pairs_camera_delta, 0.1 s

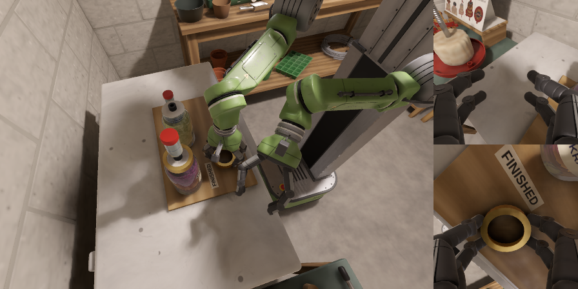R 26 37 633, 3 53 85, -95 -24 19, 59, tips 19 -37 146, 18 38 146, -18 36 146, -18 -36 146. L 91 121 444, -43 90 7, -85 -43 30, 60, tips 18 38 147, 18 -38 146, -18 -38 146, -18 38 146. Base. Camera 586, -3 -53 -85

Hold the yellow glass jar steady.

R: position x=+0 y=+0 z=+0 grip=-15 thumb thumb_x=+0 thumb_y=+18 thumb_z=-4 index index_x=+0 index_y=-26 index_z=-6 middle middle_x=+0 middle_y=-26 middle_z=-6 ring ring_x=+0 ring_y=+27 ring_z=-7 | L: rotation rx=+0.0 ry=+0.1 rz=+0.1 grip=-1 thumb thumb_x=+0 thumb_y=+1 thumb_z=+0 index index_x=+0 index_y=+0 index_z=+0 middle middle_x=+0 middle_y=+1 middle_z=+0 ring ring_x=+0 ring_y=-1 ring_z=+0 | base forward=+0 left=+0 turn_left=+0.0
